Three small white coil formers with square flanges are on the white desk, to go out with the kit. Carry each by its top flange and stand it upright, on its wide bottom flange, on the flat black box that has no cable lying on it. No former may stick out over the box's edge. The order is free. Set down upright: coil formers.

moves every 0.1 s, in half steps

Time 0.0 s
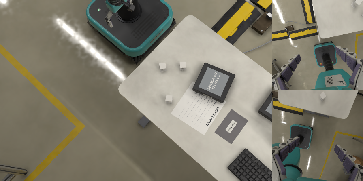C573 R445870452500600500431500427116e403767540 L536884497500600500431500427116e484773573

R499496502 L499498502
R504502498498502499500
R512514491496506495492
R528534480491512492500
R545556464487520487480
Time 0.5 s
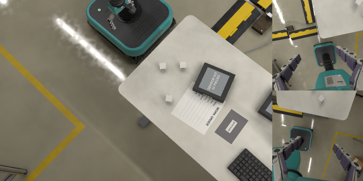C573 R448874449503600497428500431105e404766537 L536884497500600500431500427116e484773573

R559572452483526485500
R568582445480530483484
R572586443477530484500 L501496503
R572586443475530483484
R572586443474530485500
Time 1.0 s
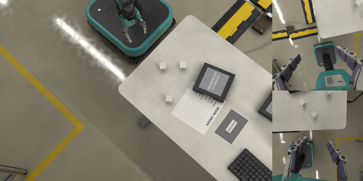C573 R463893436512597479414500449069e414768520 L536884497500600500431500427116e484773573

R572586443474532485484
R572586443475532487500 L499498502
R573586444474530489496
R573586444473530491500
R573586444473530491500
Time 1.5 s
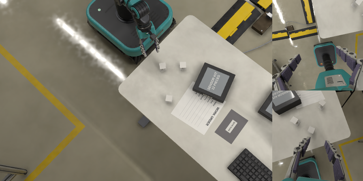C573 R479914423512590457404499471054e433779498 L536884497500600500431500427116e484772573

R569580448476528493500
R560572454478526494500
R547554465483520497500
R532536477488514497500
R519518488
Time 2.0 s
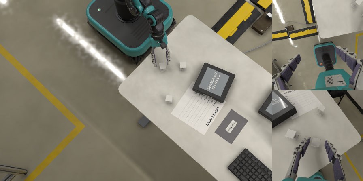C573 R490927414508583444401500486054e450796487 L536884496500600500431500427116e484772573

hold
hold
hold
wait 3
R499494502
hold
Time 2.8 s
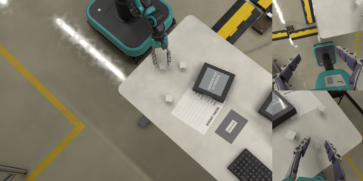C573 R491928414507582443401500487054e451797487 L536884497500600500431500427116e484772573

hold
hold
R497510501497498501500
R498524499497494501500
R498530499
R500526500
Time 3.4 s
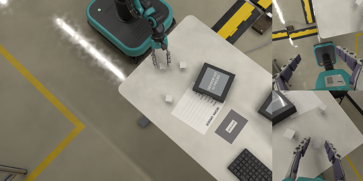C573 R491932413508581443401500485054e453800485 L536884497500600500431500427116e484772573

R499514502
hold
R499498502
R499498502500500500468
hold
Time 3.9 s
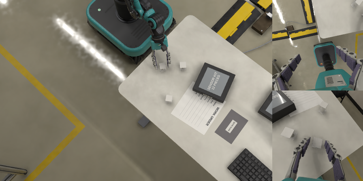C573 R491934413509582443401500485054e454802484 L536884497500600500431500427116e484772573

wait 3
R499496502
hold
hold
R499480502
R503462499
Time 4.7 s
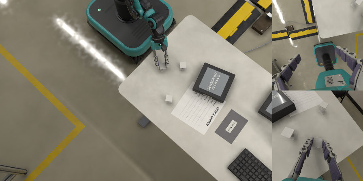C573 R491933413509582443401500485033e453802484 L536884497500600500431500427116e484772573

R516432493500498500500
R535414484500494500500
R568424468500490500500
R597448455498486499500
R617476445498484499500
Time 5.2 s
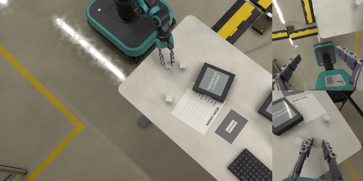C573 R499920410510582444402499481033e450794489 L536884497500600500431500427116e484772573

R624490441498482499500
R622496440498482499500
R621498442498482499500
R623500443499482497500
R624500441499482497500
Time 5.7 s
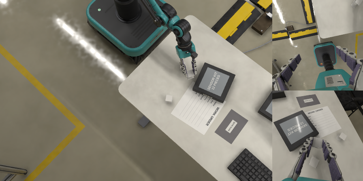C573 R528919395517582446405499468033e458805485 L536884497500600500431500427116e484772573

R624500441499482497500
R621500442499484497500
R612500446498486499500
R598498454497488498500
R573498467
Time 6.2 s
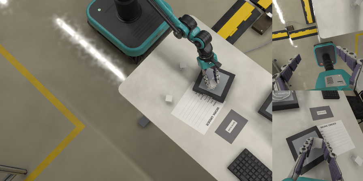C573 R552919383523583449409499458033e467825479 L536884497500600500431500427116e484772573

R547498479
R524498491
hold
hold
hold
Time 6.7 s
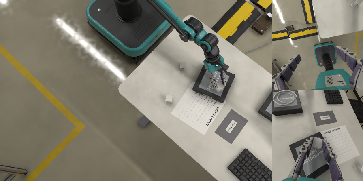C573 R561919379525582448410500456033e469833479 L536884497500600500431500427116e484772573

R500504500
R500514500
R501522498
R500526500
R500522500
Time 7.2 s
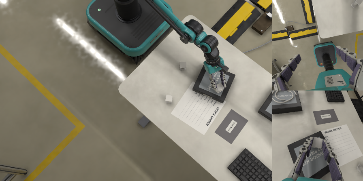C573 R561924379525582448410500456033e470836478 L536884497500600500431500427116e484772573

R499514502500500500521
hold
hold
hold
hold
hold
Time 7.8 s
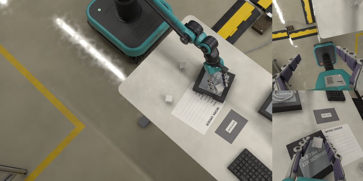C573 R561926379525582448410500456054e470838478 L536884497500600500431500427116e484772573

R497484505
R489470507
R463456508501504498500
R432452504501508498500
R404468493503520499500
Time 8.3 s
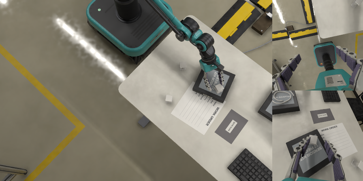C573 R554919380524582448409500459054e467828479 L536884497500600500431500427116e484772573

R388488484503532502500
R381508477505540503500
R377516475508544502500
R377520475508544502500
R374520476506544501500
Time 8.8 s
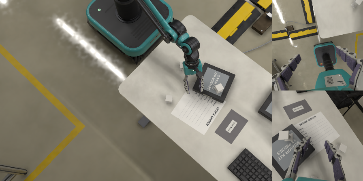C573 R527921375507584447401501488054e460819476 L536884497500600500431500427116e484772573

R376520477506544501500
R379522476506544501500
R391522476506538501500
R406520481504528500500
R433514488502516501500
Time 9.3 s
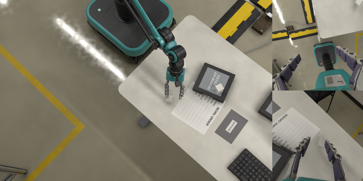C573 R503927369493586450401501515054e454818472 L536884496500600500431500427116e484772573

R456508492
R478502498
hold
hold
hold
R497512501502502501500
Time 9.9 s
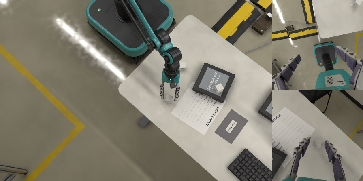C573 R499928369492586450401500517054e453818470 L536884497500600500431500427116e484772573

R496526500
R496532500
R497526501
R499514502
hold
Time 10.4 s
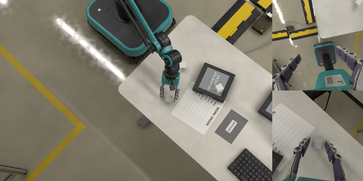C573 R498934368491587451402500518054e453822469 L536884496500600500431500427116e484772573

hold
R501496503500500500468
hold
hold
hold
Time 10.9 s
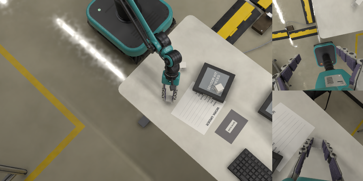C573 R499934368491587451402500518033e454823469 L536884497500600500431500427116e484772573

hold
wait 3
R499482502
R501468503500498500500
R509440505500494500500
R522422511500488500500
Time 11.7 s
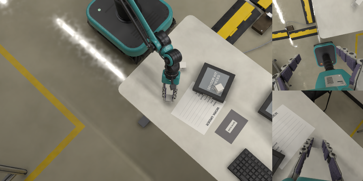C573 R499931368491587451401500517033e453819470 L536884496500600500431500427116e484772573

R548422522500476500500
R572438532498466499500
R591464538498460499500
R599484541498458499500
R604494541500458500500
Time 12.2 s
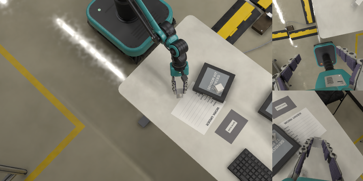C573 R514919374504587450400500492034e454812475 L536884497500600500431500427116e484772573

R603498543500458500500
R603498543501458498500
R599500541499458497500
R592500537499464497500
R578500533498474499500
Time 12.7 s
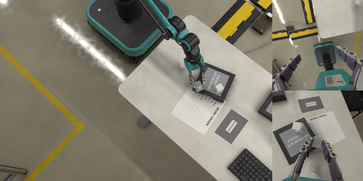C573 R537919383519587454408500462033e460816478 L536884497500600500431500427116e484772573

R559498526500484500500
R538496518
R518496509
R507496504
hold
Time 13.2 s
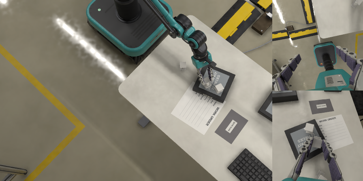C573 R546920387522587455410500456033e463818480 L536884497500600500431500427116e484772573

hold
R502496508502498501500
R505496515506498501500
R509494524513494505500
R511494528520492510500
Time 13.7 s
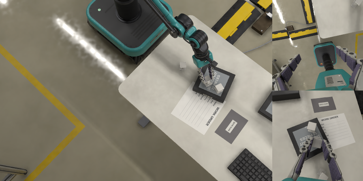C573 R547919389521589460411500454033e464818480 L536884497500600500431500427116e484772573

R514494532527488514500
R515494533530488516500
R515494533529488518500
R514496532526488515500
R512498531522490513500
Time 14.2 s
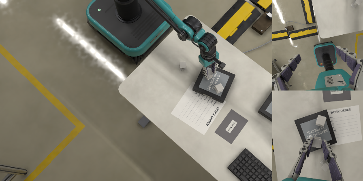C573 R550919395513597480415500447033e467828478 L536884497500600500431500427116e484772573

R510500530519492511500
R508510526512494507500
R507518520
R503520514502500501500
R500514507500500500521
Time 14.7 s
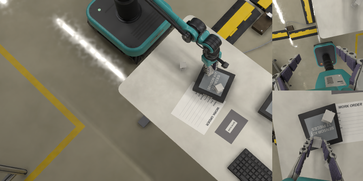C573 R552922400508599489418500443033e469836477 L536884497500600500431500427116e484772573

hold
R499500502500500500500
hold
hold
hold
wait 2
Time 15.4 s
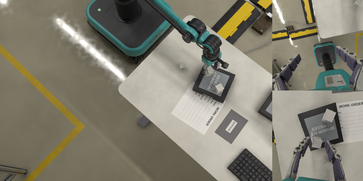C573 R552923400508599489418500443054e469837477 L536884497500600500431500427116e484772573

R498484503
R492470505
R474458512497506498500
R453456521493514496500
R438474526486524492500
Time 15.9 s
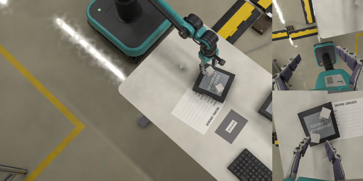C573 R547917402509599486415500448054e467826479 L536884497500600500431500427116e484772573

R434494528482530491500
R437512527480534490500
R440520527479536492500
R441522525478536494500
R441524525477536496500
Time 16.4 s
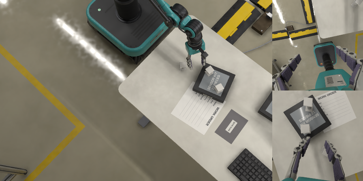C573 R533921408510594467404500472054e461808486 L536884497500600500431500427116e484772573

R441524525477536496500
R441522525479536497500
R445520525480532498500
R450518521484528500500
R459516517487520502500
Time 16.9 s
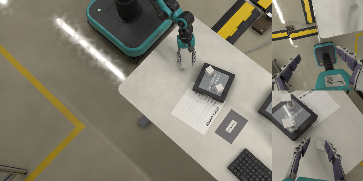C573 R521926413503587452400501496054e461804490 L536884497500600500431500427116e484772573

R469512512
R481506508
hold
hold
hold
R498512503
